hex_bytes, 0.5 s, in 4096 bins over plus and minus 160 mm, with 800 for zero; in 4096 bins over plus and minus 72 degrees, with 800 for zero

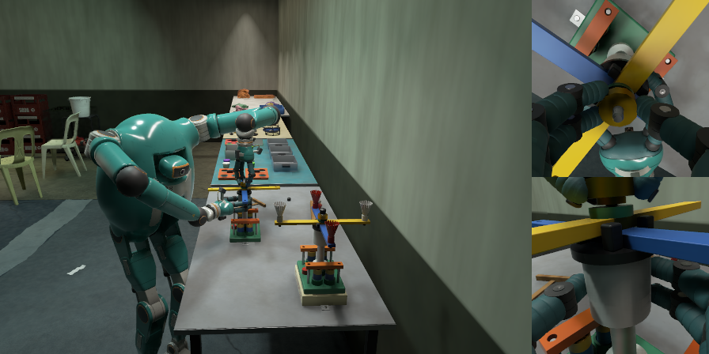R -84 561 1531, 67 0 74, 74 0 -67, 42, tips 0 -32 145, 12 28 147, -12 28 146. L -79 487 1537, -1 100 -2, 61 -1 -79, 20, tips 0 19 146, 12 -17 147, -12 -19 147. Base. Camera 1506, 0 29 96, 100 -1 0

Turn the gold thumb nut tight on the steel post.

800800800800800800C898008008008008008008008008007E38028047FB806E99F518007D67F28008277F68008127F1800800800
